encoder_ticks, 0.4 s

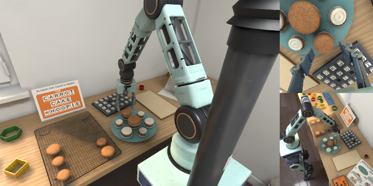R joints 7 33 2 112 -7 27 20, 520 -57 90, 14 -5 -99, 34 94 0, 70. Torso joints 425. Base. Camera -157 360 647, 69 -53 -50, -59 -80 3
2132,2422,2074,3325,1968,2352,2280,70,425,0,0,2048

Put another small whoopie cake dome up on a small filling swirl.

2033,2373,2086,3351,1959,2398,2332,70,425,0,0,2048
